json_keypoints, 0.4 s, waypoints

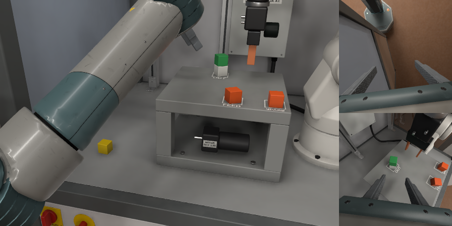R 769 -327 332, 33 -47 -82, -82 -58 0, 66. L 623 240 390, 0 0 -100, 0 100 0, 128. Camera -177 -596 537, 85 31 -41, 35 -94 0
{"right": {"points": [728.8, -270.5, 430.4, 803.8, -302.4, 332.3, 733.8, -352.1, 332.6]}, "left": {"points": [623.0, 240.0, 510.2, 622.6, 313.9, 390.1, 622.8, 165.9, 390.2]}}

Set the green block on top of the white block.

{"right": {"points": [726.9, -269.1, 431.1, 801.5, -300.6, 332.7, 731.5, -350.2, 332.9]}, "left": {"points": [623.0, 238.9, 510.2, 622.8, 312.8, 390.2, 623.0, 164.8, 390.2]}}
